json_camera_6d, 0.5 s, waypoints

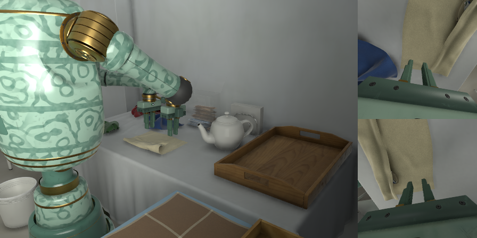R -27 59 1254, -3 97 24, 69 -15 71, 24. L -138 31 1357, -2 97 25, -69 17 -70, 24. Base. Camera 495, -5 -95 -31
{"right": {"position": [-0.027, 0.059, 1.254], "rotation": [-0.722, -0.187, 0.666, 0.691, -0.154, 0.706], "gripper": 0.024}, "left": {"position": [-0.138, 0.031, 1.357], "rotation": [0.724, 0.181, -0.665, -0.689, 0.168, -0.705], "gripper": 0.024}, "base": [0.000, 0.000, 0.000]}

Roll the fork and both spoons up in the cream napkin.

{"right": {"position": [-0.013, 0.072, 1.273], "rotation": [-0.723, -0.188, 0.665, 0.690, -0.250, 0.680], "gripper": 0.024}, "left": {"position": [-0.124, 0.041, 1.376], "rotation": [0.723, 0.176, -0.668, -0.688, 0.260, -0.677], "gripper": 0.024}, "base": [0.000, 0.000, 0.001]}
